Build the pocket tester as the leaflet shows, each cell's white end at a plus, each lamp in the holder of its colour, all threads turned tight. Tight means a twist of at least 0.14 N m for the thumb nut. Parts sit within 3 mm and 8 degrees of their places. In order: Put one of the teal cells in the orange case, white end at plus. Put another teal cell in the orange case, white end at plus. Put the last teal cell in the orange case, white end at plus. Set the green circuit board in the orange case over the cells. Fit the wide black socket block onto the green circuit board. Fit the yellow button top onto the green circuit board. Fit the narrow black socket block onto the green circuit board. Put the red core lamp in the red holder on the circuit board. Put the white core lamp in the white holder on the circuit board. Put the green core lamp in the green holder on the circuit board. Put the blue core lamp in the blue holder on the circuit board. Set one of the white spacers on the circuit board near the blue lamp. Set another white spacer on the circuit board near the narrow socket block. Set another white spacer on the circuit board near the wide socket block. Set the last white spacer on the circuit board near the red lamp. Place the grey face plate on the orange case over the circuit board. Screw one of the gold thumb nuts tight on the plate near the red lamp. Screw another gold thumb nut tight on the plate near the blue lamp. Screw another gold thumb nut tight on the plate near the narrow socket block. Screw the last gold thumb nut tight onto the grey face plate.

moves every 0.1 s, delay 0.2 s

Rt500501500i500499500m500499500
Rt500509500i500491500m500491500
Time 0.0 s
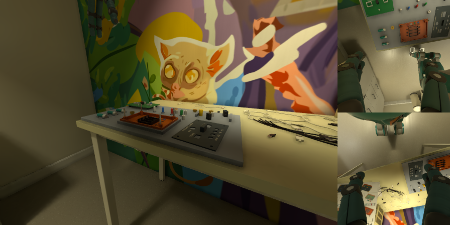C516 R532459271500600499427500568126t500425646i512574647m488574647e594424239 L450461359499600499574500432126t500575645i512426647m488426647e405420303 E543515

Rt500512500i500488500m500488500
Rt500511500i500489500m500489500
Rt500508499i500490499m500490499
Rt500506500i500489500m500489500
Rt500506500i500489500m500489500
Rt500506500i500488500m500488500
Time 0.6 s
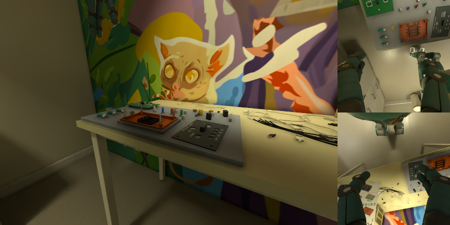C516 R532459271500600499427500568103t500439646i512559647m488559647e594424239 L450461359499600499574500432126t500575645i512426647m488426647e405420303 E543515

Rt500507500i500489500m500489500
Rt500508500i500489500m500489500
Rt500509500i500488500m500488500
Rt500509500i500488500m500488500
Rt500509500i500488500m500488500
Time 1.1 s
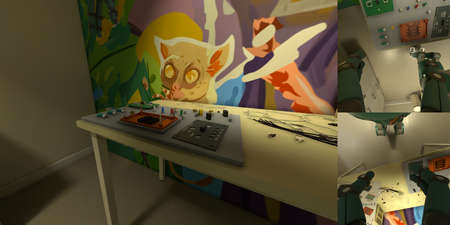C516 R532459271500600499427500568074t500450646i512541647m488541647e594424239 L450461359499600499574500432126t500575645i512426647m488426647e405420303 E543515

Rt500508500i500488500m500488500
Rt500511500i500489500m500489500
Rt500512500i500494500m500494500
Rt500512500i500496500m500496500
Rt500512500
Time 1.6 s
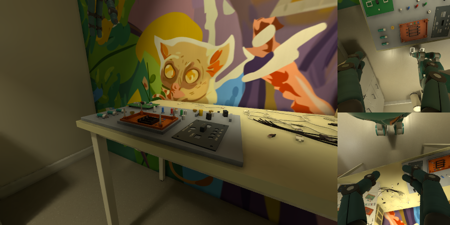C516 R532459271500600499427500568042t500464646i512523647m488523647e594424239 L450461359499600499574500432126t500575645i512426647m488426647e405420303 E543515

Rt500507498i500493498m500493498
Rt500504500i500499500m500499500
Rt500502500
hold
hold
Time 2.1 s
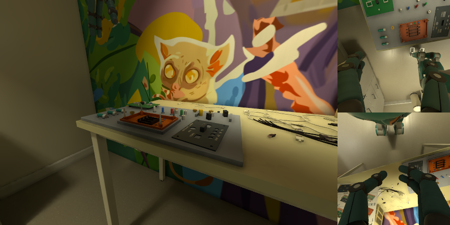C516 R532459271500600499427500568025t500477645i512519647m488519647e594424239 L450461359499600499574500432126t500575645i512426647m488426647e405420303 E543515

hold
R500497500e499506507 L500497500
R499490499e497514518 L499489499e497495502
R499481499e494511520 L499481499e495490503
R499475500501500499500e493496511 L500476500501500499500e496485504
R500474500e494482501 L500473500e497484504
R500477499e497479497 L500476499e498484505
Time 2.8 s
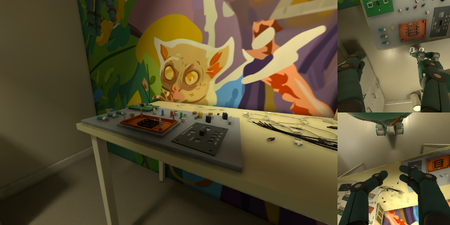C515 R531455270500600500426500567025t500478646i512520647m488520647e591429245 L449457357500600500574500433126t500575645i512426647m488426647e402418301 E543515

R500481500e498481496 L500481500e497484505
R501487501499500501500e500484496 L500487501e497484505
R501495502e502492497 L501496502499500501500e498490505
R501501501
hold
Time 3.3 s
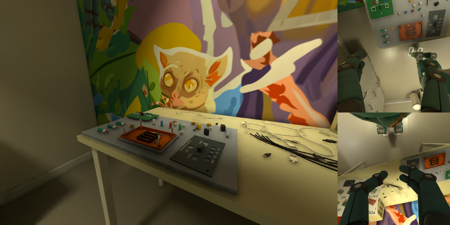C515 R528457271500600500427500568025t500478646i512520647m488520647e587433243 L446459358500600500574500432126t500575645i512426647m488426647e398424305 E543515

hold
hold
hold
B500501500
B500504501
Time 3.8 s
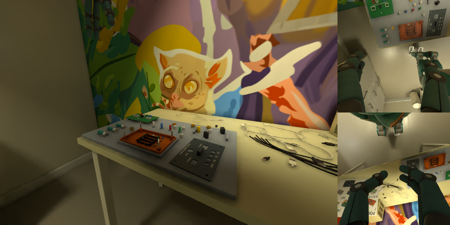C516 R533460265500600499426500567025t500478646i512520647m488520647e593436237 L451462351499600499574500433126t500575645i512426647m488426647e403425299 E543515

B500507502
B501510503
B501512504
B501515504
L500500500 B501518505
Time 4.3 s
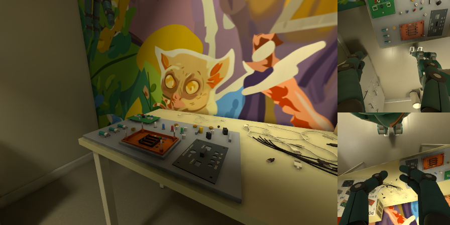C516 R529460270500600500427500569025t500478646i512520647m488520647e587436242 L447462358499600499573500432126t500575645i512426647m488426647e398426306 E543515

B501520506
B501523507
B501525507
B501527508
B502529508
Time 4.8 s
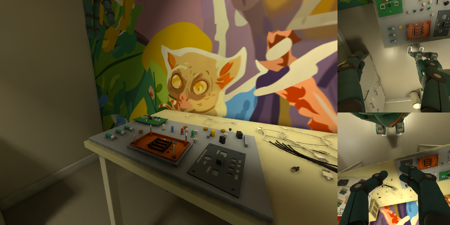C516 R532464269500600500426500567025t500478646i512520647m488520647e592439241 L449466355499600499574500433126t500575645i512426647m488426647e402429303 E543515

B502531509
B502533509
B502534510
B502535510
B501536511
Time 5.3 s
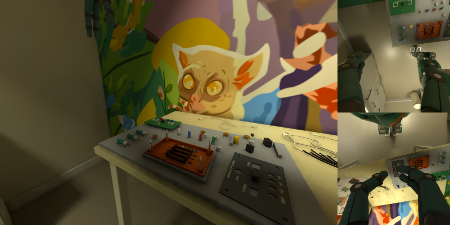C516 R525461272500600499427500568025t500478646i512520647m488520647e583436246 L444463359499600499574500433126t500575645i512426647m488426647e394426307 E543515

B501537511
B502538511
B502539511
B502539511
B502539511
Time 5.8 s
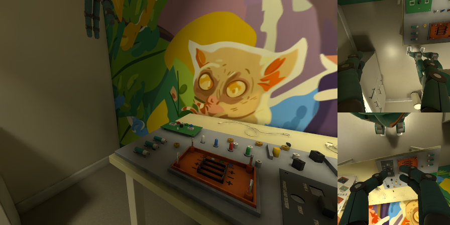C515 R526460272500600500427500568025t500478646i512520647m488520647e584436246 L444463359499600499574500433126t500575645i512426647m488426647e394426308 E543515

B502539511
B502538511
B502537511
B502537511
B502536511
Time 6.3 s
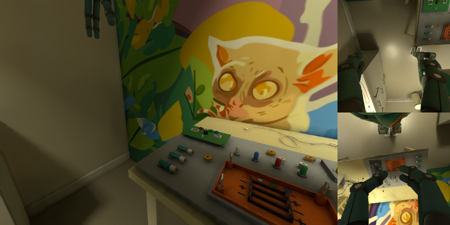C515 R527460270500600499426500568025t500478646i512520647m488520647e587435243 L445462357499600499574500433126t500575645i512426647m488426647e397425305 E543515

B502535510
B501533509
B501532509
B502530509
B502528508
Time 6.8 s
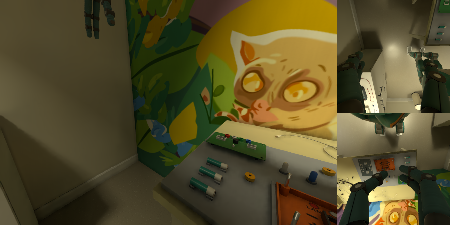C515 R528459273500600499426500568025t500478646i512520647m488520647e586435247 L446461360499600499574500433126t500575645i512426647m488426647e396425308 E543515

B501526507
B501524507
B501521507
B501518506
R501500500 B501516504
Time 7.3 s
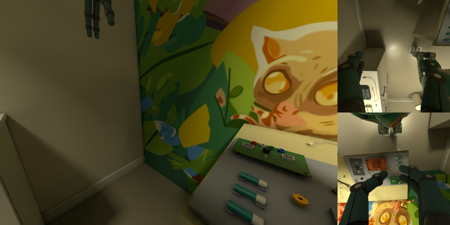C516 R527460268500600499426500567025t500478646i512520647m488520647e587436241 L444463354499600499575500433126t500575645i512426647m488426647e396426301 E543515

B501514503
B501511503
B500508503
B500505502
hold
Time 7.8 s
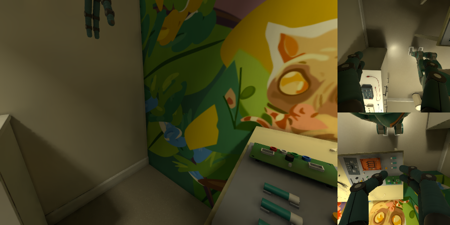C515 R529459270500600499427500568025t500478646i512520647m488520647e589434241 L447461356499600499574500433126t500575645i512426647m488426647e399424304 E543515

hold
hold
hold
hold
hold
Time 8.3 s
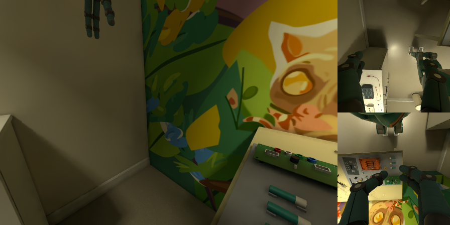C516 R528461269500600499425500566025t500478646i512520647m488520647e588437243 L444463354499600499576500435126t500575645i512426647m488426647e397427300 E543515

E489502
E465507
E434514
E402521
E376526
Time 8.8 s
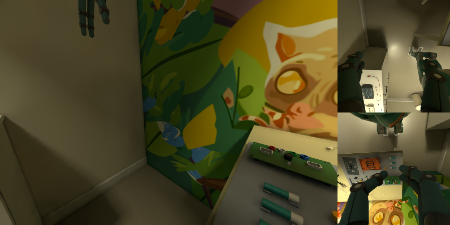C516 R529459270500600499425500566025t500478646i512520647m488520647e589434243 L445461355499600499575500434126t500575645i512426647m488426647e398424301 E538516

E358530
E351532
E354531
E368528
E392523
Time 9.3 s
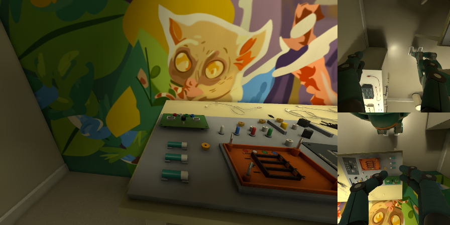C523 R498458278500600499401500512025t500478646i512520647m488520647e563434290 L381460301500600499599500488126t500575645i512426647m488426647e372424231 E502524

E423516
hold
hold
hold
hold
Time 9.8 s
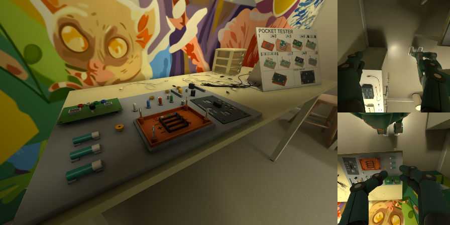C530 R465450273500600500412500452025t500478646i512520647m488520647e511426320 L357453223500600499588500548126t500575645i512426647m488426647e391416161 E470531

hold
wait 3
R498504501500503500500
R493512504499509500500
R487523508499516500500
R482533512499523500500
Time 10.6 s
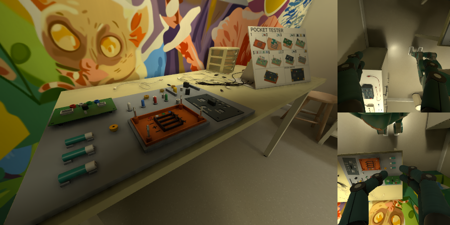C531 R463451271500600500413500451025t500478646i512520647m488520647e507426321 L357453218500600499586500551126t500575645i512426647m488426647e393416157 E469531

R480543515499529500500
R480553518499534501500e505524511
R481562521500537501500e507526512
R485568522500538500500e507528511
R490571522500538500500e508532511
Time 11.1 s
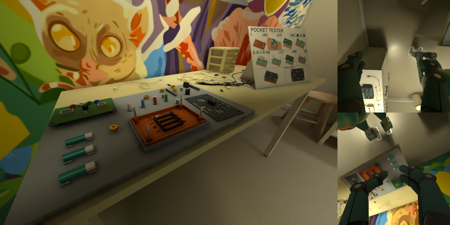C531 R453475280500600498400500503025t500478646i512520647m488520647e509439326 L357452218500600499586500551126t500575645i512426647m488426647e393416157 E469531

R495570520501537501500e510530510
R501571517501534500500e511530509
R505565514500530500500e511527507
R508557510500525500500e510524505
R510547507501520500500e508520504
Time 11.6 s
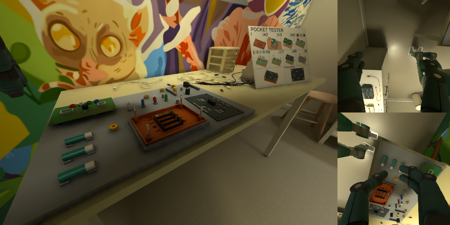C532 R454518286500600499425501567025t500478646i512520647m488520647e517460326 L360456214500600499586500551126t500575645i512426647m488426647e396420153 E469531

R509535505501515500500e507514503
R507523503500510500500e505509502
R503510501
hold
R500500500500500500500
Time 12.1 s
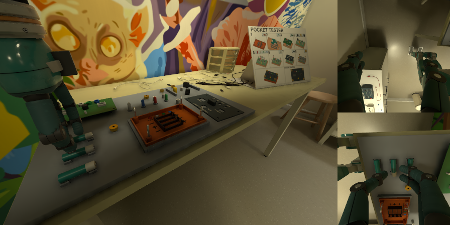C531 R455535293501600500449501586025t500478646i512520647m488520647e517463332 L357452218500600499586500551126t500575645i512426647m488426647e393416157 E469531

hold
hold
R500502500
R500504500
hold
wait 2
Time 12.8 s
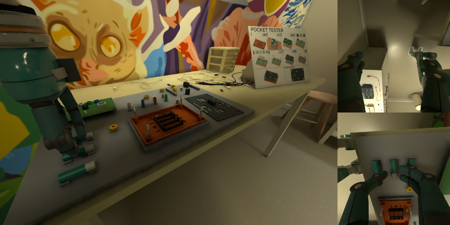C531 R455536293501600500449501586025t500478646i512520647m488520647e517464332 L357452218500600499586500551126t500575645i512426647m488426647e393416157 E469531

R499502500
R499505500
R500508500
R500510500
R500510500
R500508500
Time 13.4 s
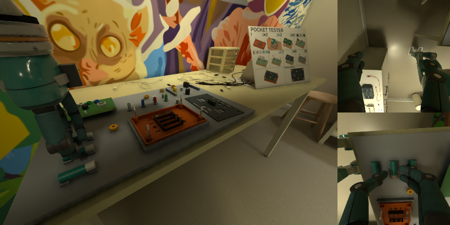C531 R455538293501600500449501586025t500478646i512520647m488520647e516466332 L357452218500600499586500551126t500575645i512426647m488426647e393416157 E469531

R499505500
R499503500t500504500i500495500m500495500
R500502500t500505500
Ri500494500m500494500
Rt500506500i500494500m500494500
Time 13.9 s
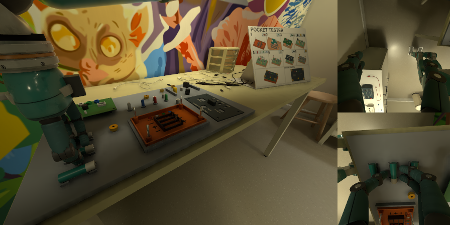C531 R454541293500600500449501586023t500479646i512519647m488519647e516467331 L357452218500600499586500551126t500575645i512426647m488426647e393416157 E469531

Rt500506500i500494500m500493500
Rt500506499i500499499m500493499
Rt500501499i500500499m500492499
Rm500492499
Rm500493499
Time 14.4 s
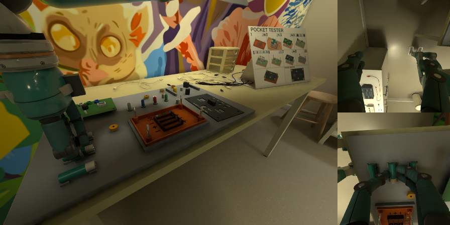C531 R454541293500600500449500586013t500484646i512514647m488515648e516467332 L357452218500600499586500551126t500575645i512426647m488426647e393416157 E469531

R501502499499500500500m500492499
Rm500492499
Rt500502499m500496498
Rt500506498i500497499m500494497
Rt500507497i500495498m500493496
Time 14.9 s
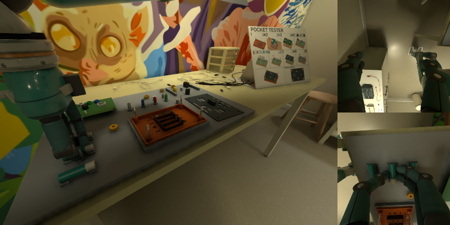C531 R454541294500600500449500586013t500483646i512514646m488512648e516467332 L357452218500600499586500551126t500575645i512426647m488426647e393416157 E469531

hold
Rt500506498
R501501499
hold
R501500499
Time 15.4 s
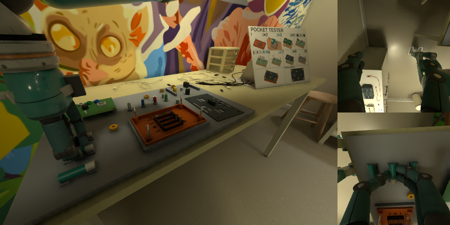C531 R454541293500600500448500586010t500485645i512512646m488512647e516467332 L357452218500600499586500551126t500575645i512426647m488426647e393416157 E469531

R501498499
R501496499
R502492500
R505487503
R513480507
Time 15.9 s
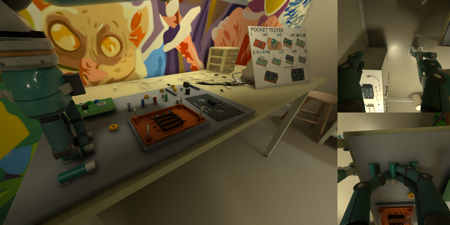C531 R454540293500600499448501586010t500485645i512512646m488512647e516467332 L357452218500600499586500551126t500575645i512426647m488426647e393416157 E469531

R524475512
R538475519
R549480523
R554488526
R554495527e563488504
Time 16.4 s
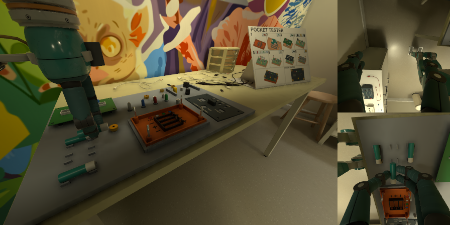C531 R468528300500600500449500586010t500485645i512512646m488512647e536458338 L357452218501600499586500552126t500575645i512426647m488426647e394416157 E469531

R552504526e562491499
R548512523e554496494
R534517516
R520517510
R509515504
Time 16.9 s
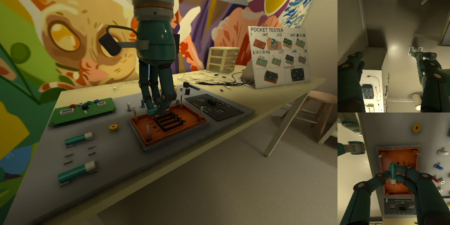C531 R496529313500600499449501586010t500485645i512512646m488512647e566454337 L357452218500600499586500551126t500575645i512426647m488426647e393416157 E469531

R502509502
R500504501
R500501500
hold
hold
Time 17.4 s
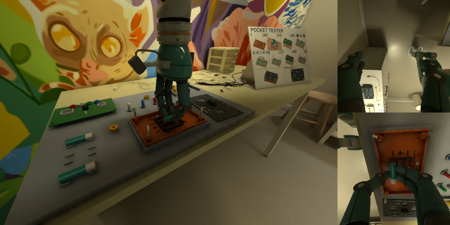C531 R500535315500600499449501586010t500485645i512512646m488512647e568457336 L357453218500600499586500551126t500575645i512426647m488426647e393416157 E469531

hold
R500501500499499501500
R500501501499498503500
R500502501499498503500
R500503500498499502500
R500504500
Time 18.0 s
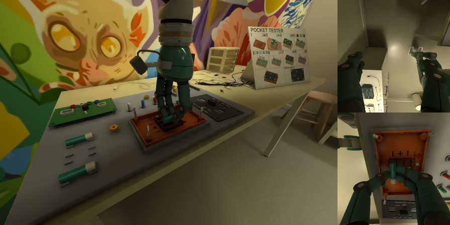C531 R500536315497600498447500585010t500485645i512512646m488512647e570457336 L357453218500600499586500551126t500575645i512426647m488426647e393416157 E469531

R499505500m500494498
R499506500
R500506500
R501505500
R500503500
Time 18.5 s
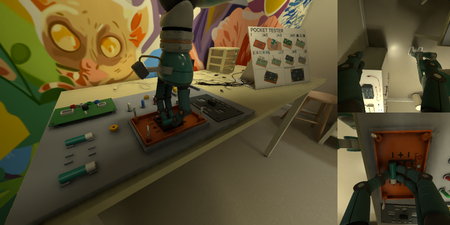C531 R499538315496600497446501584010t500485645i512512646m488512647e570458336 L357453218500600499586500551126t500575645i512426647m488426647e393416157 E469531

hold
hold
Rt500504499m500496500
Rt500501500i500499500m500499500
Rt500499500i500501500m500501500
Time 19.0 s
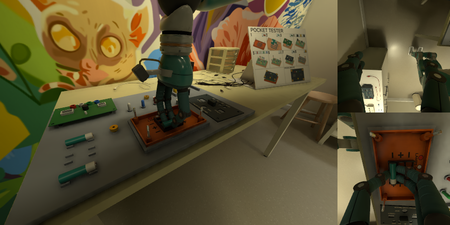C531 R499539315496600497447501585010t500485645i512512646m488511647e570459336 L357453218500600499586500551126t500575645i512426647m488426647e393416157 E469531

Rt500498500i500503500m500503500
Rt500497499i500504500m500504500
Rt500498499i500503500
Rt500500499
Rt500501500m500502500
